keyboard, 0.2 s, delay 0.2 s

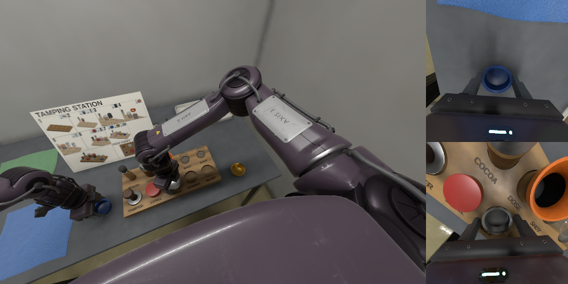R -175 611 218, 1 100 0, 28 0 96, 77. L -457 631 121, 0 100 -1, -41 0 91, 66. Base. Camera 657, 0 81 58, 100 0 0

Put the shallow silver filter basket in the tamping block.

R> r11 w1 L> x2
